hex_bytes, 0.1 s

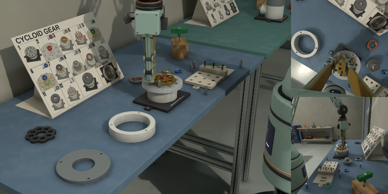R 7 541 1292, 0 100 0, 15 0 99, 19. Base. Camera 653, -1 44 90, 100 2 0

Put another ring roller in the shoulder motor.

8128AA763800800800D4A800800800
